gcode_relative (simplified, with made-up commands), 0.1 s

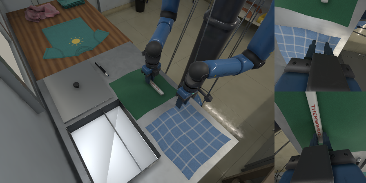R 299 -114 19, 0 0 -100, 98 -17 0, 20. L 326 115 58, 7 -1 -100, -98 18 -7, 32. Base. Camera 787 235 729, -43 -39 -81, -69 72 2

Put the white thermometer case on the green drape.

T1 G91 G1 X0.0 Y0.0 Z0.0 A0.0 B0.0 C0.0 S39.8
